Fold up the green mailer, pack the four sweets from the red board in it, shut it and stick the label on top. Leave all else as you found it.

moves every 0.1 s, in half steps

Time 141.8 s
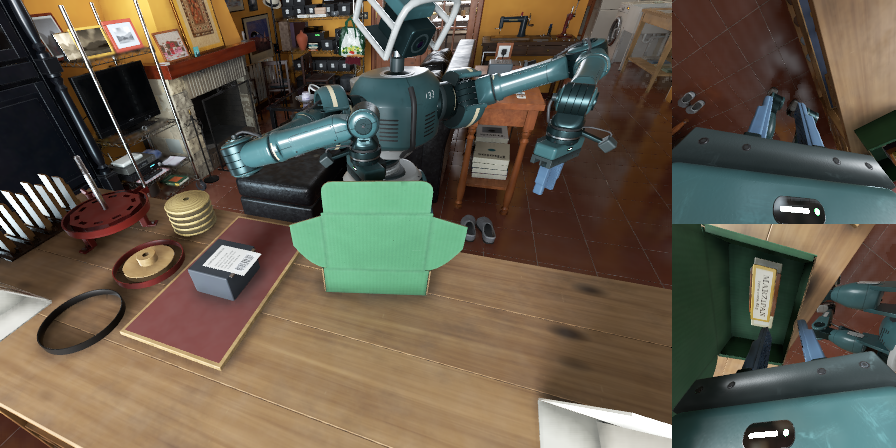C536 R507612415500600500469500595038e440579429 L619612424500600500413500451032e662551488

B504508431
B505508426
B505509425
B505509427
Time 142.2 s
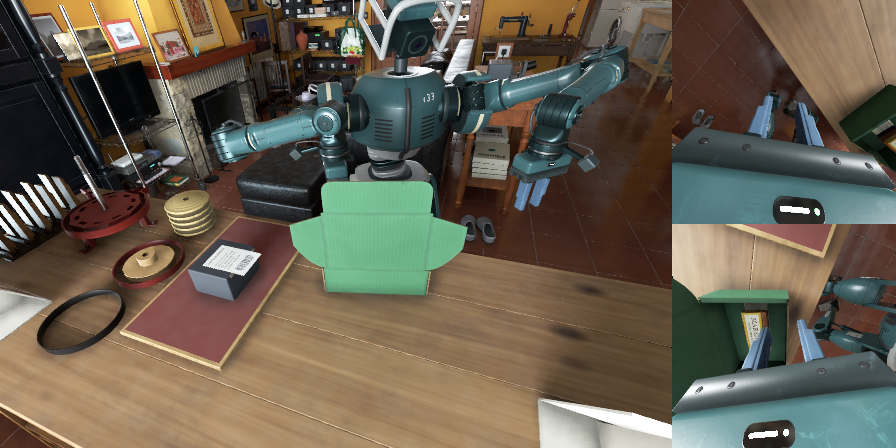C536 R490612423500600500490500600038e427579451 L601612408500600500404500471032e657551462

B505508431
B504507440
B503505450
B502504464
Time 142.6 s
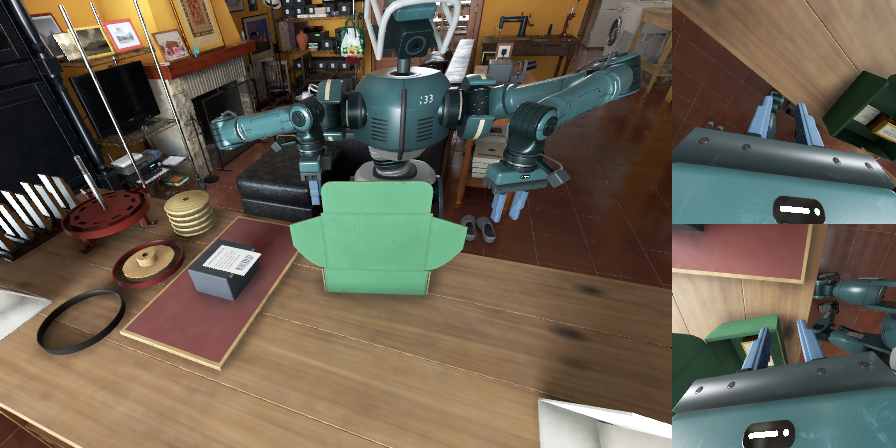C536 R479612431500600500505500600038e420579471 L587612398500600500401500486032e648551441

B502502479
hold
hold
hold
